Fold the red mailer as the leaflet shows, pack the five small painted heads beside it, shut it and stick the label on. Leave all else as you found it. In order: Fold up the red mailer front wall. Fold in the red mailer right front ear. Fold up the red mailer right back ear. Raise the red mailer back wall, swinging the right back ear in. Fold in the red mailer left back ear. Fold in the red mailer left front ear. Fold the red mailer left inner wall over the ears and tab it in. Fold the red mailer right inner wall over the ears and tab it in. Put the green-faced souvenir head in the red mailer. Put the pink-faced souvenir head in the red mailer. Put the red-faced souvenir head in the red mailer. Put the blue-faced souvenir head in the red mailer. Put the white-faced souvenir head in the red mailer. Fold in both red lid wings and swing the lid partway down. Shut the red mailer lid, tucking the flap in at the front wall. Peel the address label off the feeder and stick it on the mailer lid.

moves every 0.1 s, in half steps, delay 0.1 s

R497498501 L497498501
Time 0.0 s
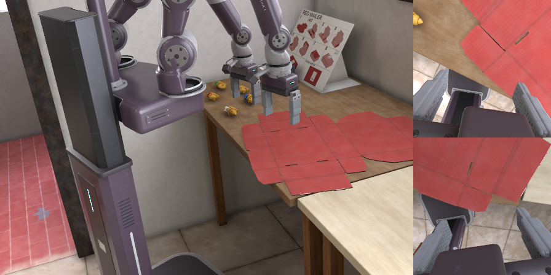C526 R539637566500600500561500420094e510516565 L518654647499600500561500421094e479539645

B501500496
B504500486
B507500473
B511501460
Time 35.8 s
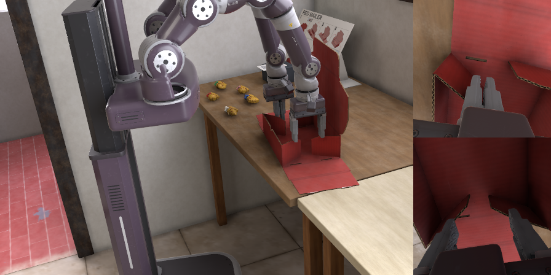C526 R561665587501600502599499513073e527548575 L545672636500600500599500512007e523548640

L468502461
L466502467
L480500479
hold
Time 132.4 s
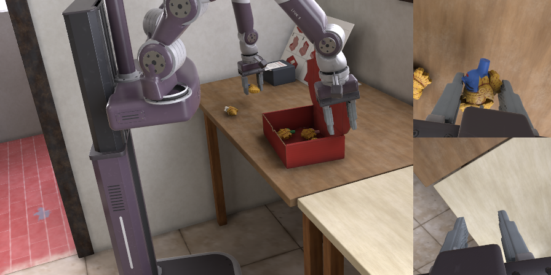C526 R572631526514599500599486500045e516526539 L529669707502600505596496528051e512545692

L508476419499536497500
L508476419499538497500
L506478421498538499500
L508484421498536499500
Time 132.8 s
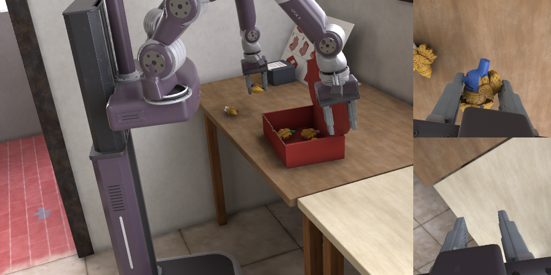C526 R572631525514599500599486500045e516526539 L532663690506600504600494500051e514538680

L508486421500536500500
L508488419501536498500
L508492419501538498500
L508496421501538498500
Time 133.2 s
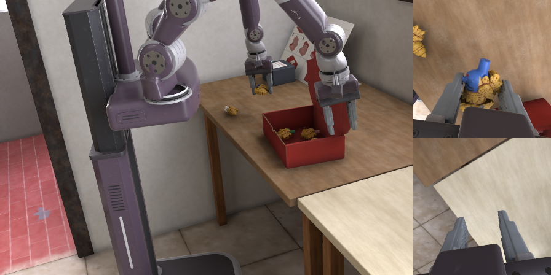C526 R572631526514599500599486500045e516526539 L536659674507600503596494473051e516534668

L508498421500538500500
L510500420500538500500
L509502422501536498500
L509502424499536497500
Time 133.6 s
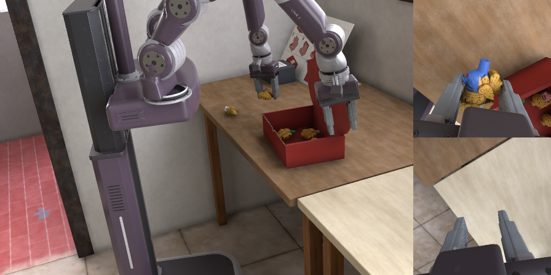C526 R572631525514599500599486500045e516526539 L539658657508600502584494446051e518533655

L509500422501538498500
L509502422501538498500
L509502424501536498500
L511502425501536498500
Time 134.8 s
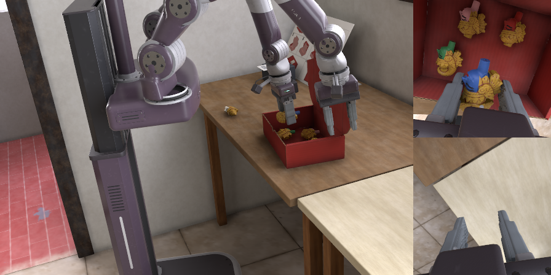C526 R572631525514599500599486500045e516526539 L549662609512599500519498402051e517540621

L500570500494502500500
L499568504
L499562504
L499544504498500499500
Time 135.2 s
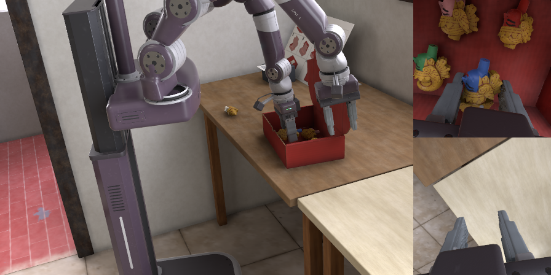C526 R572631525514599500599486500045e516526539 L549677607511599497516495401051e523553618

L499524504
hold
L497502501500498500511
hold
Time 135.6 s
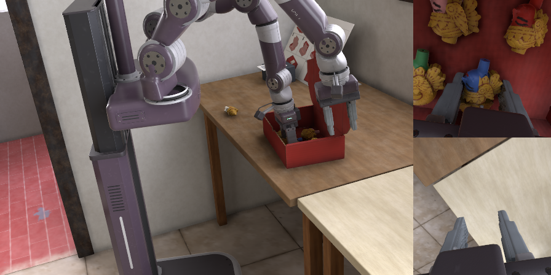C526 R572631525514599500599486500045e516526539 L549683608511599496516495401051e525559618

L497502503
L497502503498500499500
hold
hold
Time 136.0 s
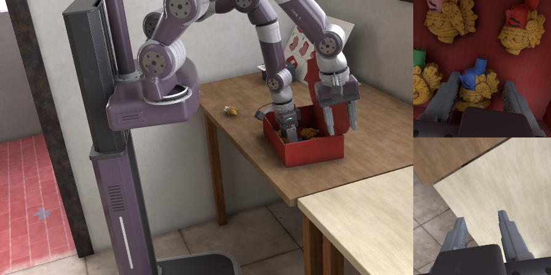C526 R572631525514599500599486500045e516526539 L549683607511599496516495401062e525559618

hold
hold
hold
hold
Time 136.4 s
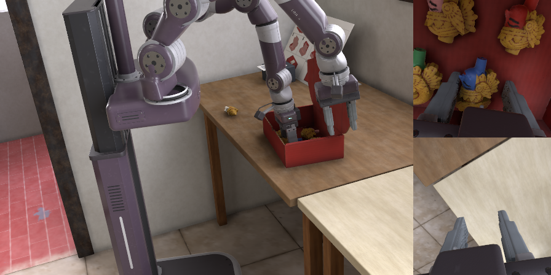C526 R572631525514599500599486500045e516526539 L549683607511599496516495401062e525559618

hold
hold
L494464504500500500500
L494424504
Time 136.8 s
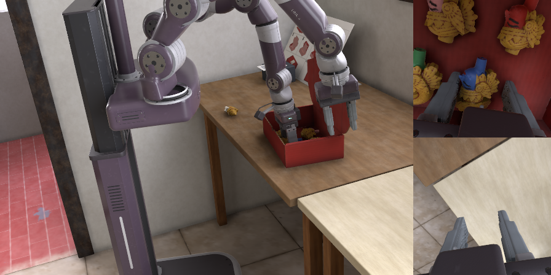C526 R572631525514599500599486500045e516526539 L549683607511599496516494401062e525559618

L494404504503500499500
L491404505505498498500
L488422515504490500500
L480448529502480501514
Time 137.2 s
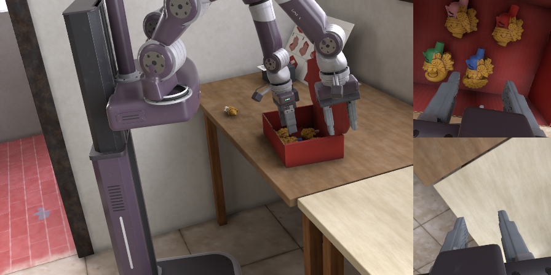C526 R572631525514599500599486500045e516526539 L549664608512599498516496401062e518542620

L472474543499470504500
L467492551496466505500
L465498557494462504500
L463500556494462504500
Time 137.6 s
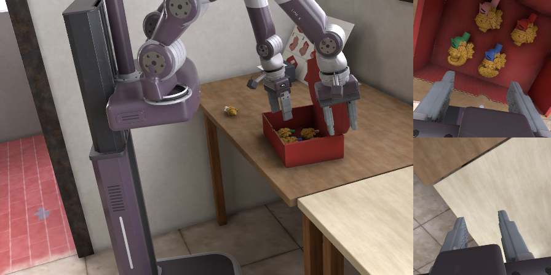C526 R572631525514599500599486500045e516526539 L543657616511599499536495407076e515534626

L463500554496462505500
L465500555496462505500
L465500555499462504500
Re502500501 L465498555499464504500e483498538
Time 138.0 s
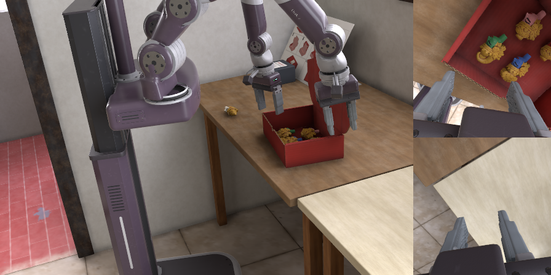C526 R572631525514599500599486500045e516526539 L536658628508600498562493422076e515532633

L465498555499462502500
L465498555499462502500
L466498553500464504500
L466498553500462504500
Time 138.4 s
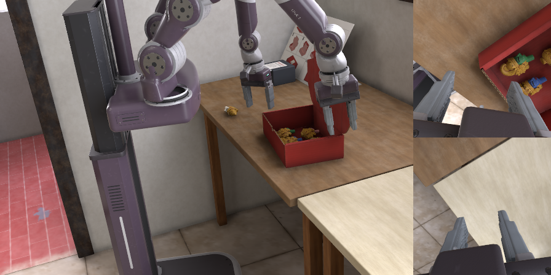C526 R572631525514599500599486500045e516526539 L528658640507600499582494443076e513531642

L467498556501462503500
L466500553499464502500
L470500544499470502500
L475500535501476503500
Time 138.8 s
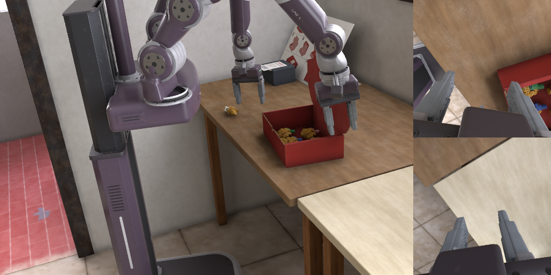C526 R572631525514599500599486500045e516526539 L521658651505600500595495469076e511530651

L481500531502478501500
L480500529500480500500
L480500529500480500500
L481502531500478500500
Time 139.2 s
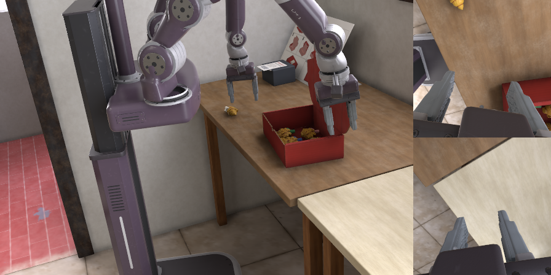C526 R572631525514599500599486500045e516526539 L516658658504600501599496486076e510530658

L480502533500478500500
L480502535499478502500
L477506542501472503500
L475512552502466501500
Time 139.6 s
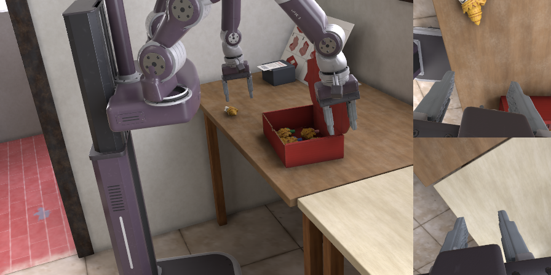C526 R572631525514599500599486500045e516526539 L512658665503600500600497503076e508531665

L476516555500464500500
L480520555500466500500
L483524554502468501500
L486528557502466501500
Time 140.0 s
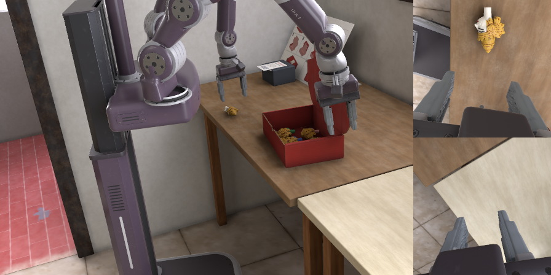C526 R572631525514599500599486500045e516526539 L508661675503600501597497526076e506535677

L487534559499464502500
L489534560499466502500
L493520538502478501500
L497506512
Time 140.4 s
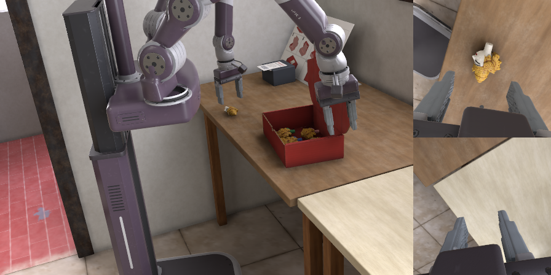C526 R572631525514599500599486500045e516526539 L505669690501600500585499553076e504542690

Le432510443
Le432508443
Le432508443
Le432508443
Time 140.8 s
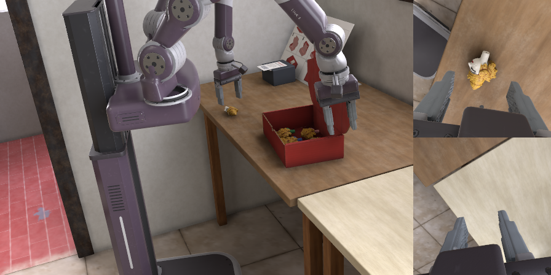C526 R572631525514599500599486500045e516526539 L504670691501600501583498555076e504543691

hold
hold
L497520501
L499540502
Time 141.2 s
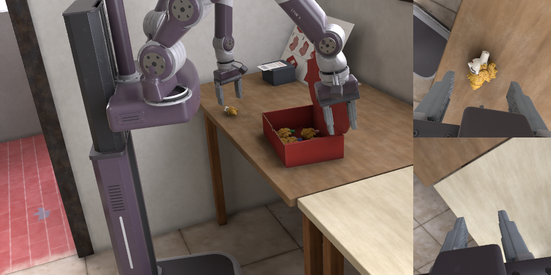C526 R572631526514599500599486500045e516526539 L504670691501600502583498555076e504543691

L501550503
L499548502
L497538501
L498524499
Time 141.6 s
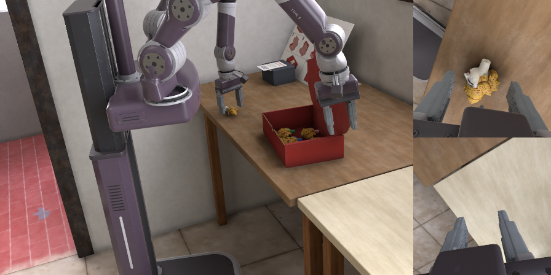C526 R572631526514599500599486500045e516526539 L504681692501600501583499555076e507553694

L498510499
hold
hold
L498498499500500500460
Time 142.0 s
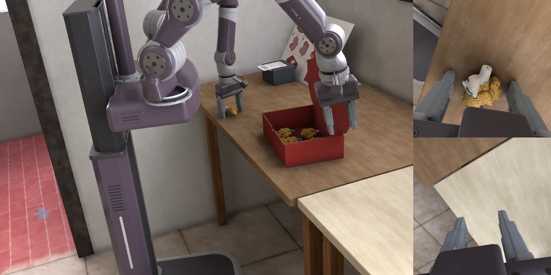C526 R572631526514599500599486500045e516526539 L504684692501600502583498555076e508557695

L498500499500500500460
L500500500500500500460
L500498500500500500460
L498494499500500500490
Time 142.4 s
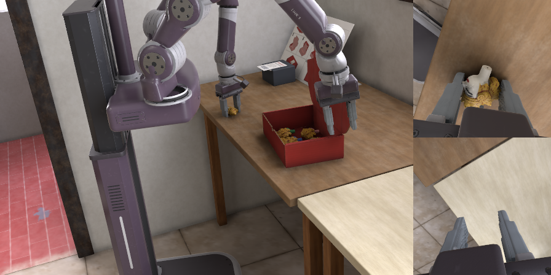C526 R572631526514599500599486500045e516526539 L505684692501600501583499555050e508557695

L498476499500500500490
L498458499500500500490
L498450499
L498454499
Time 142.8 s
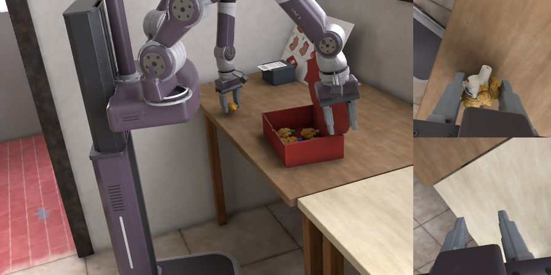C526 R572631526514599500599486500045e516526539 L505679692501600502583499555050e507552693

L498472499
L498492499
hold
hold
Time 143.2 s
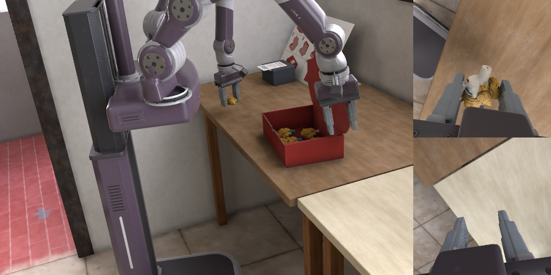C526 R572631525514599500599486500045e516526539 L505673691501600501583499555050e505546692

L503478471501514498500
L506458442501530498500
L507454434501534498500
L510458437498532499500
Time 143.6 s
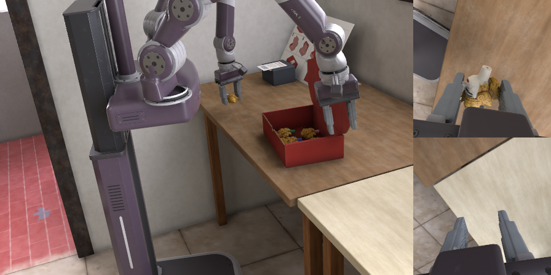C526 R572631526514599500599486500045e516526539 L506668684502600502590498543050e506541685

L513466441498530499500
L515474441498532499500
L521480437498536499500
L525484437497536501500
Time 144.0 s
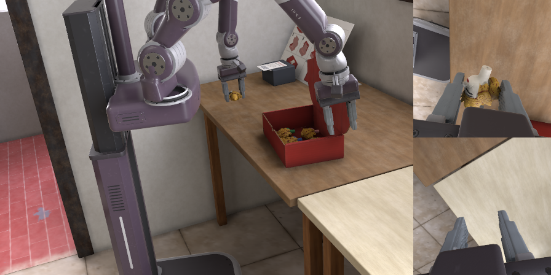C526 R572631525514599500599486500045e516526539 L509661671502600502598497520050e508534672

L524488445497532501500
L521494459498524499500
L518496464499522497500
L519496462500522500500
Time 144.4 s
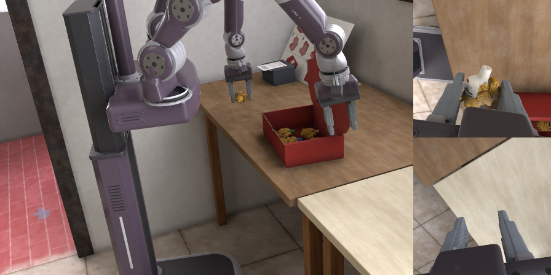C526 R572631525514599500599486500045e516526539 L515659660502600501600498498050e510532660

L523498453500528500500
L529498443499534497500
L535498439499536497500
L533498438501538498500
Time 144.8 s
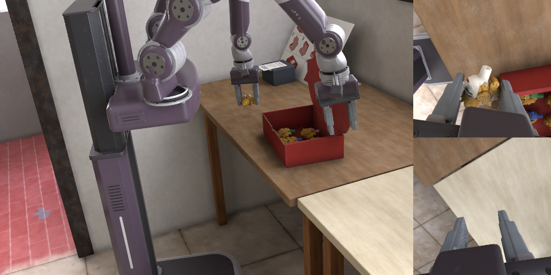C526 R572631525514599500599486500045e516526539 L521659649503600501597497475050e511532650

Re500504500 L533498438499538497500e513502451
L534496436499536497500e508502454
L534496436501536498500
L534498436501538496500
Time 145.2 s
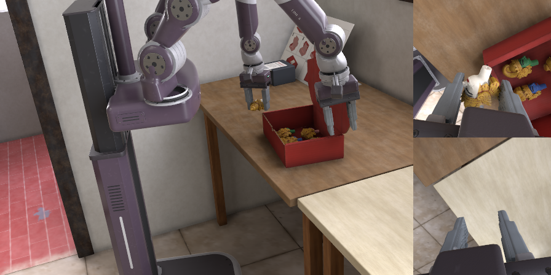C526 R572631525514599500599486500045e516526539 L529659635504600499586496449050e513532639

L534498436504538495500
L532498435506536496500
L531498437506536496500
L531498437505536493500
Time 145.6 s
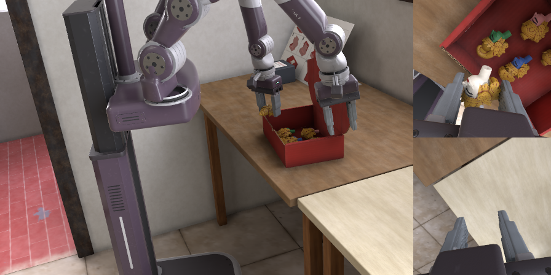C526 R572631525514599500599486500045e516526539 L536659621506600502568497427050e512534629

L530498441504536495500
L533498440504536495500
L533498440504536495500
L531498439506536496500
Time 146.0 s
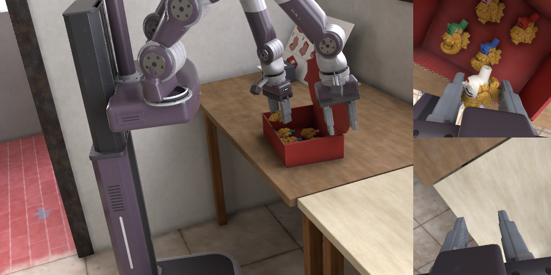C526 R572631525514599500599486500045e516526539 L543659609510599503548498412050e511538620

L531500439504534495500
L532504442501534496500
L521524459501526498500
L511548477498514499500
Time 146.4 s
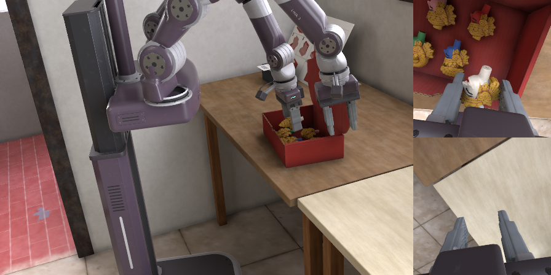C526 R572631525514599500599486500045e516526539 L551660594513599504520501402050e512543613

L506562491496506499500
L500570500496502500500
L497570503
L497564503
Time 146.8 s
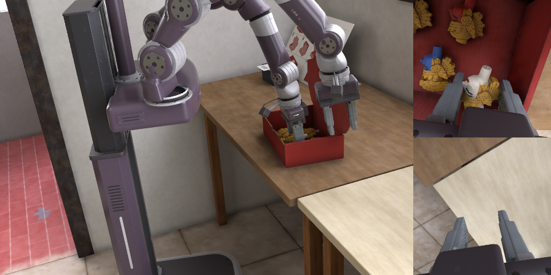C526 R572631525514599500599486500045e516526539 L552675591512599502516500401050e516554609

L499544504498500499500
L499524504
L497508503
L497502503498500499510
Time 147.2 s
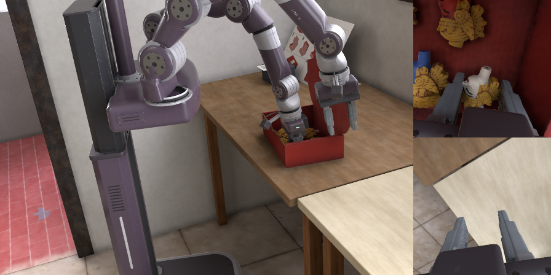C526 R572631525514599500599486500045e516526539 L552683592513599501515499401050e519563608

L497500501498500499509
hold
hold
hold
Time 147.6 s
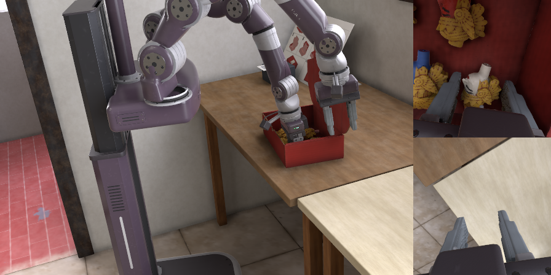C526 R572631525514599500599486500045e516526539 L552683592513599500515498401059e519564609

hold
hold
L497498503
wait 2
L497462503
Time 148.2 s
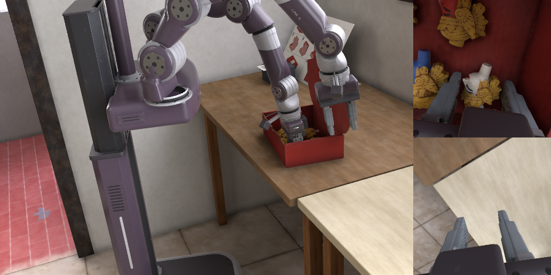C526 R572631525514599500599486500045e516526539 L552683592513599500515498401059e519563609

L497424503502500501500
L499408502503498499500
L499408504503500497500
L497416514504508500500
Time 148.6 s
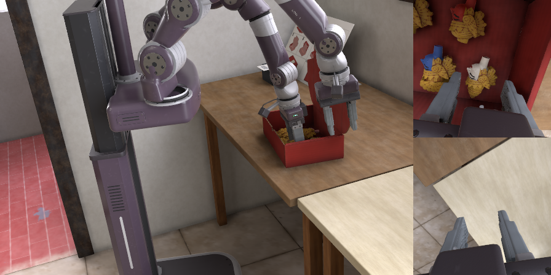C526 R572631525514599500599486500045e516526539 L552670592513599501516499401059e515552610

L494430526504514501500
L493448540504522501500
L492466553506530502500
L495474556506536500500
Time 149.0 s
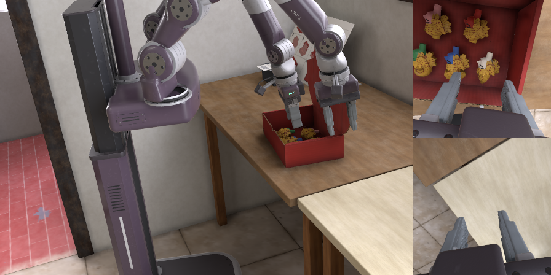C526 R572631525514599500599486500045e516526539 L551655597514599502505501400059e511539616

L497478557506536500485
L497478557506536502500
L498478553506536502500
L499480551504536500500
